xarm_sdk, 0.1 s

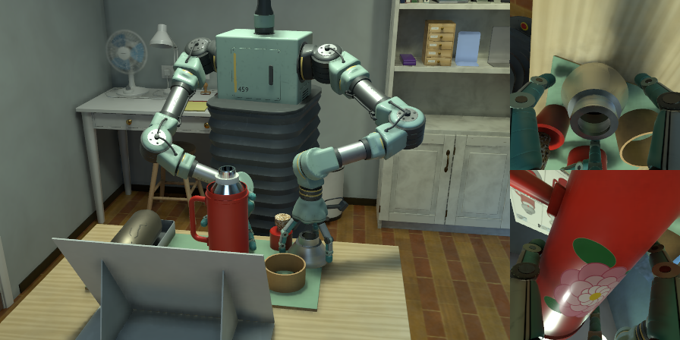R 519 98 125, 93 36 0, -36 93 0, 142, tips 0 -84 146, 72 42 146, -73 42 146. L 441 274 43, -1 0 -100, 49 87 -1, 128, tips 0 72 147, 62 -36 147, -62 -36 147. Base. Camera 1710 600 778, -87 -33 -36, -35 94 -1
right.set_servo_cartesian([518.8, 97.9, 125.1, -129.6, 89.8, -108.4])
right.set_gripper_position(850)
right.move_thumb(0.0, -84.4, 145.6)
right.move_index(72.3, 41.7, 146.1)
right.move_middle(-72.6, 41.9, 145.7)
left.set_servo_cartesian([441.1, 274.5, 43.4, -179.6, -0.2, 150.5])
left.set_gripper_position(764)
left.move_thumb(0.0, 71.9, 146.6)
left.move_index(61.9, -36.1, 146.9)
left.move_middle(-62.4, -35.8, 146.9)
base.move(0.0, 0.0, 0.0)

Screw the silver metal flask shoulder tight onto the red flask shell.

right.set_servo_cartesian([518.9, 97.6, 125.1, -126.2, 89.8, -105.1])
right.move_thumb(0.0, -80.4, 146.6)
right.move_index(66.3, 38.7, 147.1)
right.move_middle(-67.6, 38.9, 146.7)
left.set_servo_cartesian([441.4, 274.2, 24.8, -179.8, 0.0, 150.5])
left.move_thumb(0.0, 72.0, 146.6)
left.move_index(62.1, -36.4, 146.8)
left.move_middle(-62.8, -35.9, 146.8)
base.move(0.0, 0.1, 0.0)
